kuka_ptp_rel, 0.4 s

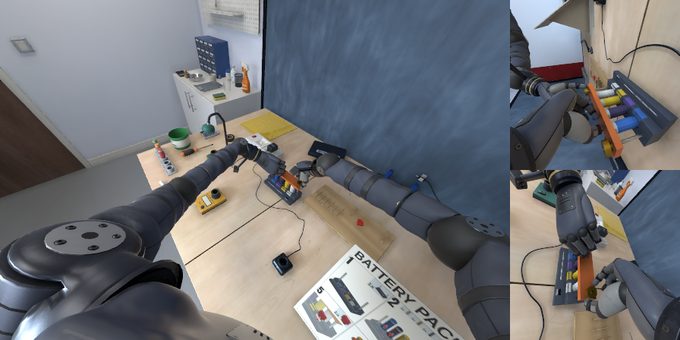R joints 76 2 -97 57 66 -42 26, 637 101 118, 0 0 -100, 77 64 0, 17, tips 16 25 124, 15 69 125, 7 44 72, -10 40 64, -22 40 57. L joints 44 29 -33 52 104 -69 -149, 670 201 112, 70 -40 -60, 49 87 -1, 1, tips 15 -35 124, 16 -59 125, 7 -43 74, -9 -40 66, -22 -39 60. Torso joints 713. Base. Head 29 46. Camera 118 38 686, 62 33 -71, 48 -88 0

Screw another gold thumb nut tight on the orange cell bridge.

R: PTP_REL {A1 -0.12, A2 0.12, A3 -0.05, A4 0.13, A5 -0.17, A6 0.10, A7 0.11}
R: GRIP(19.2)
R: SET_thumb({thumb_x -0.2, thumb_y -1.4, thumb_z 0.0})
R: SET_index({index_x 0.0, index_y 2.4, index_z 0.0})
R: SET_middle({middle_x 0.0, middle_y -0.5, middle_z 1.0})
R: SET_little({little_x 0.4, little_y -0.6, little_z 1.4})
L: GRIP(2.4)
